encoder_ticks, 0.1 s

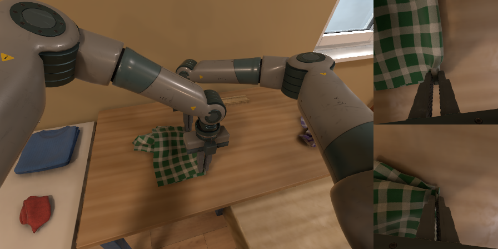R joints 94 29 -102 85 -86 80 55, 681 -168 867, 0 0 -100, 2 -100 0, 4. L joints 111 -11 -118 96 -70 58 97, 469 -167 868, 0 0 -100, 2 -100 0, 11. Torso joints 652. Base. Head -14 41. Camera 138 -23 1384, 73 -19 -66, -25 -97 0
3112,2379,889,3015,1065,2960,2668,4,3306,1920,707,3138,1249,2707,3156,11,652,0,0,2048,1884,2518

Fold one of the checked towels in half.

3112,2375,890,3013,1065,2961,2668,6,3306,1924,706,3141,1248,2707,3155,2,652,0,0,2048,1884,2518
